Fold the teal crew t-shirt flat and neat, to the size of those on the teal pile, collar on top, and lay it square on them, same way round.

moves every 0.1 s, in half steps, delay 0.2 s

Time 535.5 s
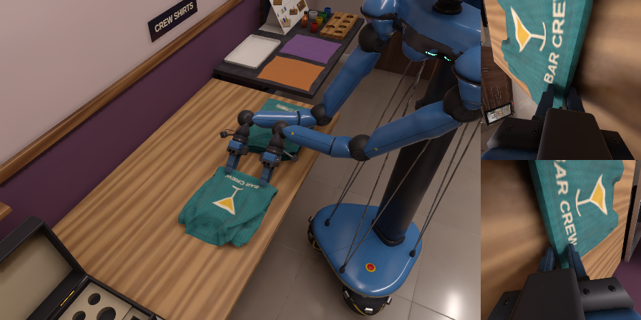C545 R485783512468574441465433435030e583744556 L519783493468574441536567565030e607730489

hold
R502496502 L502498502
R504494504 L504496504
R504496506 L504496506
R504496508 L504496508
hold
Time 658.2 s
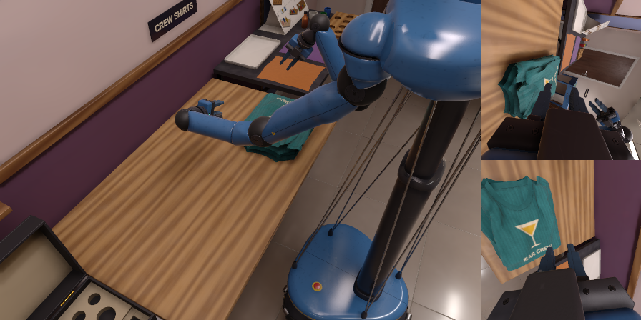C545 R544704588452585523425447540026e613715542 L477729553549537579519407532035e517691468

done
